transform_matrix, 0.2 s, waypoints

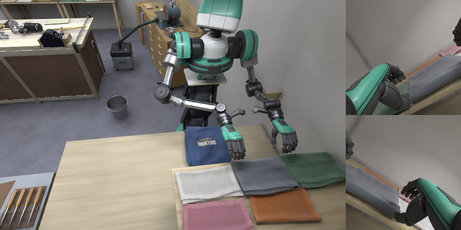R 635 -33 420, 64 9 -76, 77 -1 64, 49, tips 15 15 125, 21 79 125, 4 79 125, -13 79 122, -27 81 109. L 634 177 424, 64 -10 -76, -76 0 -65, 49, tips 15 -15 125, 21 -79 126, 4 -79 125, -13 -79 121, -28 -81 109. Base. Camera 950 -395 1126, -63 11 -77, 14 99 2
right matrix: -0.054 0.767 0.640 0.635 0.996 -0.006 0.090 -0.033 0.073 0.642 -0.763 0.420; gripper: 0.049; thumb: 0.015 0.015 0.125; index: 0.021 0.079 0.125; middle: 0.004 0.079 0.125; ring: -0.013 0.079 0.122; little: -0.027 0.081 0.109
left matrix: -0.064 -0.763 0.644 0.634 -0.995 0.002 -0.097 0.177 0.073 -0.647 -0.759 0.424; gripper: 0.049; thumb: 0.015 -0.015 0.125; index: 0.021 -0.079 0.126; middle: 0.004 -0.079 0.125; ring: -0.013 -0.079 0.121; little: -0.028 -0.081 0.109
base: 0.000 0.000 0.000

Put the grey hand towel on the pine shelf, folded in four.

right matrix: -0.047 0.816 0.576 0.618 0.996 -0.006 0.090 -0.032 0.077 0.578 -0.812 0.435; gripper: 0.052; thumb: 0.015 0.013 0.125; index: 0.021 0.081 0.125; middle: 0.004 0.080 0.125; ring: -0.013 0.081 0.122; little: -0.027 0.083 0.109
left matrix: -0.058 -0.812 0.581 0.617 -0.995 0.002 -0.097 0.177 0.078 -0.583 -0.808 0.439; gripper: 0.052; thumb: 0.015 -0.013 0.125; index: 0.021 -0.081 0.126; middle: 0.004 -0.080 0.125; ring: -0.013 -0.081 0.121; little: -0.028 -0.083 0.109
